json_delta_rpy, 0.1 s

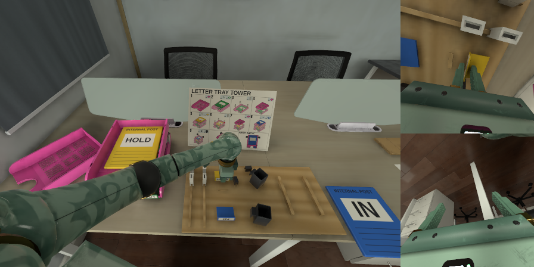R 169 -326 725, 41 0 -91, -2 100 -1, 110. L 513 63 788, 1 0 -100, 94 33 1, 15. Base. Head 20 44. Camera 134 28 1404, 68 25 -69, 34 -94 0

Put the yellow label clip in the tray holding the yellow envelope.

{"left": {"grip": 0.00}}
